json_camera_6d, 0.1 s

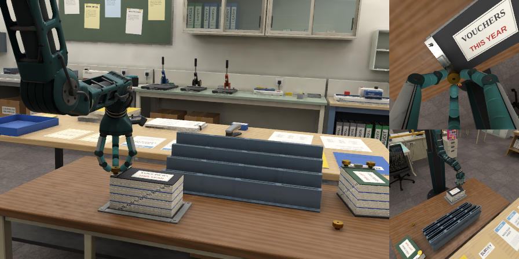R -225 102 1138, -4 98 19, 21 19 -96, 30, tips 0 -24 152, 20 11 152, -20 12 152. Base. Camera 461, 4 -98 -19
{"arm": {"position": [-0.225, 0.102, 1.138], "rotation": [0.977, 0.001, 0.213, 0.209, 0.192, -0.959], "gripper": 0.030, "thumb": [0.000, -0.024, 0.152], "index": [0.020, 0.011, 0.152], "middle": [-0.020, 0.012, 0.152]}, "base": [0.000, 0.000, 0.000]}

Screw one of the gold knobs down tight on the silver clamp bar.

{"arm": {"position": [-0.224, 0.102, 1.138], "rotation": [0.786, -0.081, 0.612, 0.616, 0.170, -0.769], "gripper": 0.036, "thumb": [0.000, -0.026, 0.152], "index": [0.022, 0.013, 0.152], "middle": [-0.022, 0.013, 0.152]}, "base": [0.000, 0.000, 0.000]}
